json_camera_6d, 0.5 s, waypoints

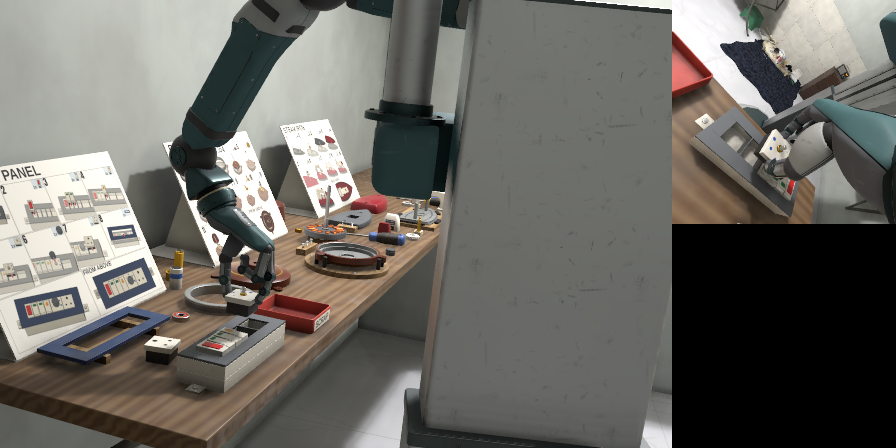R -148 110 1242, -14 99 7, 95 16 -28, 25, tips 16 19 124, 15 73 126, 6 45 63. Base. Camera 504, 10 -97 -22
{"arm": {"position": [-0.148, 0.110, 1.242], "rotation": [0.287, -0.026, 0.958, 0.947, 0.157, -0.279], "gripper": 0.025, "thumb": [0.016, 0.019, 0.124], "index": [0.015, 0.073, 0.126], "middle": [0.006, 0.045, 0.063]}, "base": [0.000, 0.000, 0.000]}

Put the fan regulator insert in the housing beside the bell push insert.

{"arm": {"position": [-0.148, 0.131, 1.247], "rotation": [0.291, -0.028, 0.956, 0.949, 0.138, -0.285], "gripper": 0.010, "thumb": [0.016, 0.032, 0.122], "index": [0.016, 0.060, 0.122], "middle": [0.006, 0.045, 0.063]}, "base": [0.000, 0.000, 0.000]}
